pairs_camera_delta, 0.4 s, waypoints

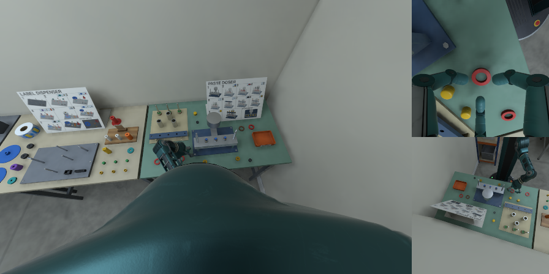R -162 131 899, 0 49 87, -81 51 -29, 48, tips 0 -32 137, 28 16 136, -28 16 137. Base. Camera 873, 0 -49 -87

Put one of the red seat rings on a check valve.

position x=-1 y=+19 z=+29 rotation rx=-0.1 ry=+0.4 rz=+0.0 grip=+1 thumb thumb_x=+0 thumb_y=+0 thumb_z=+0 index index_x=+0 index_y=+0 index_z=+0 middle middle_x=+0 middle_y=+0 middle_z=+0 | base forward=+0 left=+0 turn_left=+0.0
